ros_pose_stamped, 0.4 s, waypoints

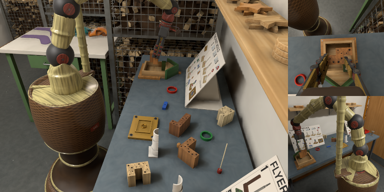R 256 520 142, -23 -12 -97, -45 89 0, 50. Base. Camera 947 -588 701, -48 68 -56, 82 58 -1
pose: {position: {x: 0.2560, y: 0.5202, z: 0.1425}, orientation: {x: 0.229, y: -0.964, z: 0.033, w: 0.128}}
gripper: {position: 0.0501}
base: {forward: 0.0000, left: 0.0000, turn_left: 0.000}

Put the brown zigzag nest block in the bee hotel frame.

pose: {position: {x: 0.2525, y: 0.5205, z: 0.1171}, orientation: {x: 0.224, y: -0.966, z: 0.032, w: 0.128}}
gripper: {position: 0.0409}
base: {forward: 0.0003, left: 0.0007, turn_left: 0.000}
